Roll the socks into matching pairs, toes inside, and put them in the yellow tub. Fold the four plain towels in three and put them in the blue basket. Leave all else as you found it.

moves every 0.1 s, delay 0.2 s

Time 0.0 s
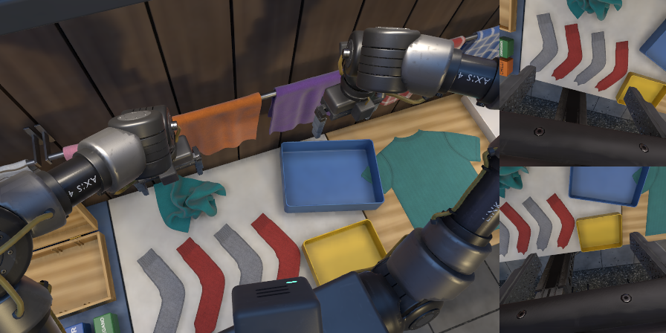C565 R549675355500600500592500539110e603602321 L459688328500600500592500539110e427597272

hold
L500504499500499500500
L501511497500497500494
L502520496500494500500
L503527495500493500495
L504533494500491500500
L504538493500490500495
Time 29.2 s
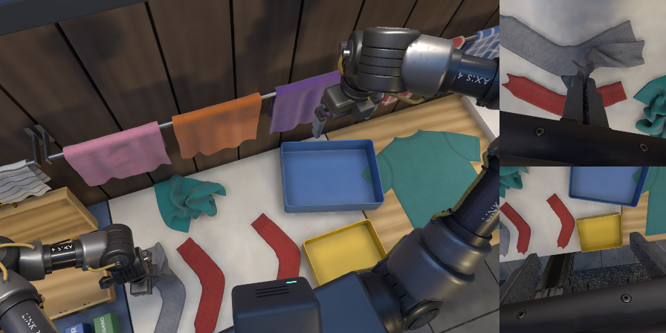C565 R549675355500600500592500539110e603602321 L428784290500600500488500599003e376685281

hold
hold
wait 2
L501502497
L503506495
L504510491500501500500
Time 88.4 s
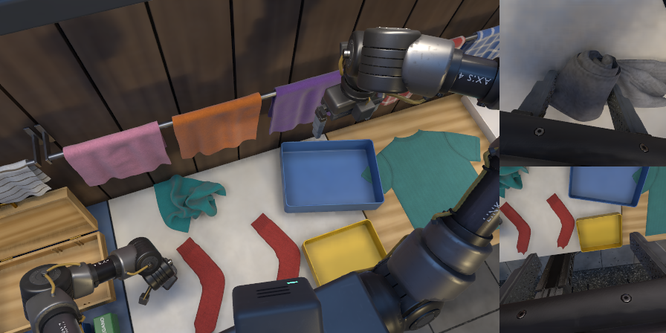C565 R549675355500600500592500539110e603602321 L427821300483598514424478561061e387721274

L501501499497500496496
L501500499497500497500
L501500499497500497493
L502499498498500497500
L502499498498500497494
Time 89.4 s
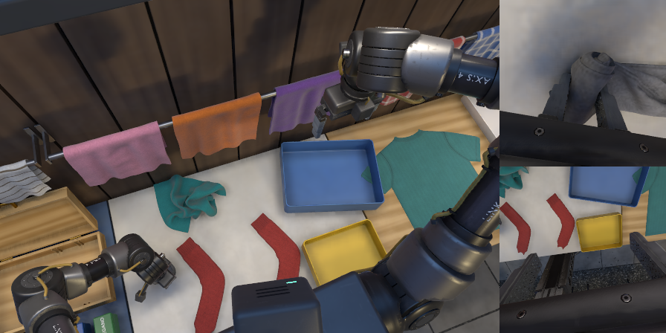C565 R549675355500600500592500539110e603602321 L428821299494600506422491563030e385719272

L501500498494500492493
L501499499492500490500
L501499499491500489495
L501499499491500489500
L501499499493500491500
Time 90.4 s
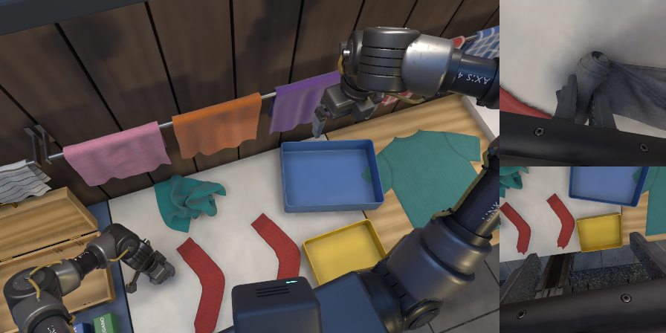C565 R549675355500600500592500539110e603602321 L429820298516598487424521561014e383717272

hold
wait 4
L502500498498500498500
L504499497496501496500
L506499495493501493500
L507499494492502491500
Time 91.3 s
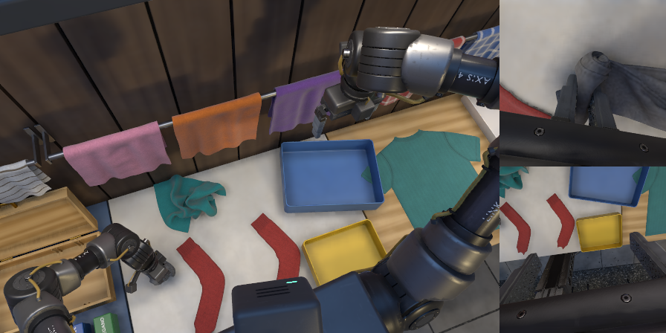C565 R549675355500600500592500539110e603602321 L430820297518597486424523561014e383717272

L508500493490502489500
L509499492489502488500
L510498491488502487500
L509498491489502487500
L510498492489502486500
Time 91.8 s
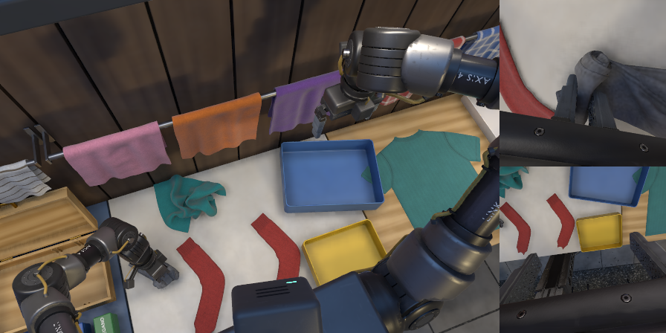C565 R549675355500600500592500539110e603602321 L434820294535588468433548557014e387719275

L509498492489501487500
L508497494490501489500
L506498494492501491500
L505498496495501493500
L503499497497501495500
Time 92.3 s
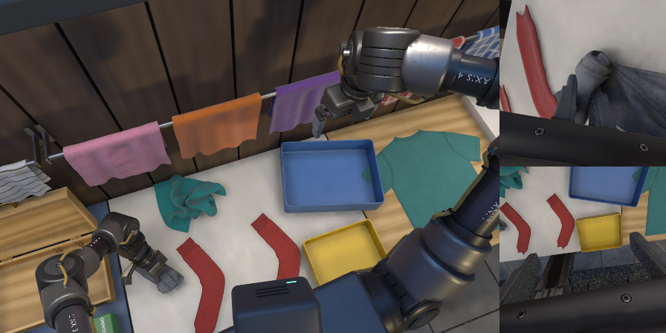C565 R549675355500600500592500539110e603602321 L438819290550573454446568549014e394722280

L501499499
L500500499499500499515
L500499500500500501500
L499499500501500501510
L499498502502500502500
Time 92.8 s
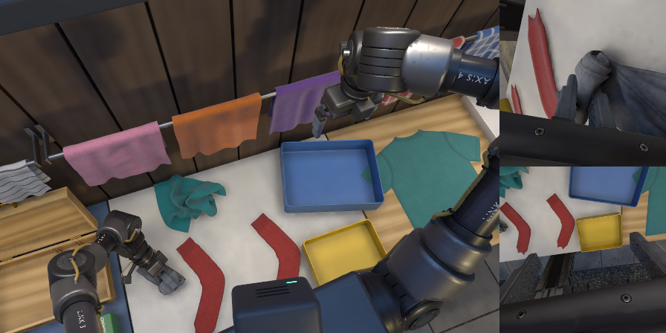C565 R549675355500600500592500539110e603602321 L439819289553569450450573547017e399723282

L498498502502500503504
L497498502503500504500
L496497503504500504514
L496497503505500505500
L496498503505500506506
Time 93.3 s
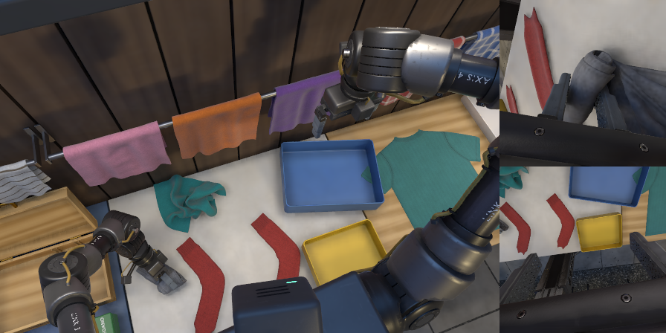C565 R549675355500600500592500539110e603602321 L438818290550573453447569549037e396722281

L496498504506500506500
L496498504507500507506
L496498504508500508500
L496499503508500509506
L497498502508499510500
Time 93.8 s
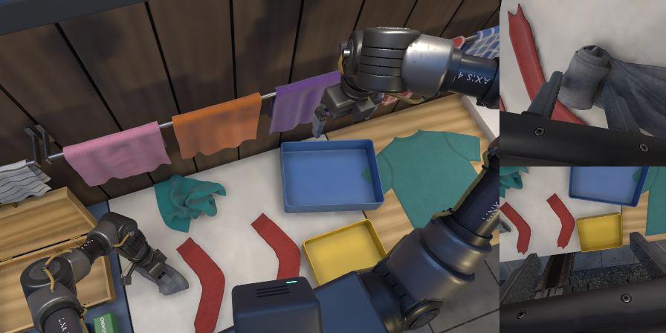C565 R549675355500600500592500539110e603602321 L436816292542582461440557556050e389719277

L498497502509499510506
L499497501511499511500
L499497500512498513504
L501496499512498513500
L501496499511498513500
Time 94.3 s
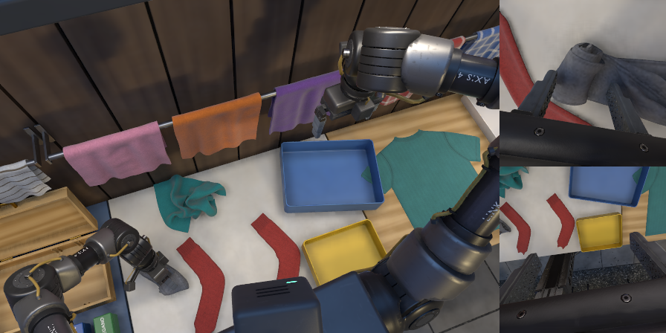C565 R549675355500600500592500539110e603602321 L435815293526594476431535563066e383716273

L501496499511499513500
L502497498512500513503
L503497497512500513500e509502509
L503497497511500513500
L502496498509500511500
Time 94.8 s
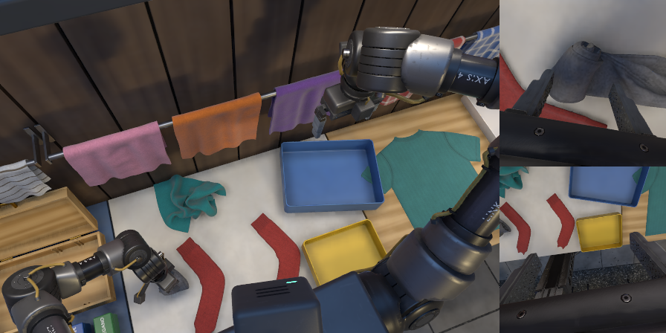C565 R549675355500600500592500539110e603602321 L436814292504600497425505565069e382716272

L503497498507500508500
L502499499504500505500
L501500499501500502504
hold
hold
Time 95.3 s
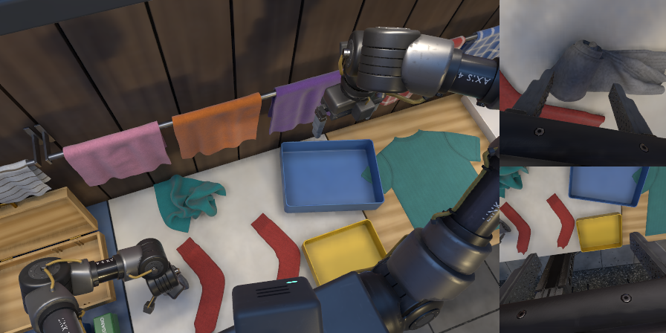C565 R549675355500600500592500539110e603602321 L437812292490599509425486565069e388718277

L500500500500500500497
L500500500
hold
hold
hold
R501500500
